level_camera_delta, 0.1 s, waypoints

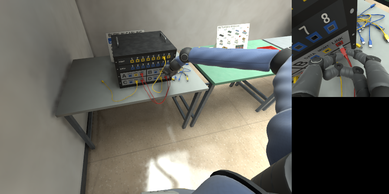R 177 639 889, -7 73 67, 92 31 -24, 0, tips 0 -1 170, 15 25 177, -15 -24 120. Base. Head -14 46. Camera 1574, 0 73 69, 100 0 0

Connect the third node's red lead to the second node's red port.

R499500501t500517488i500476491m500499499 B500500500 E500500
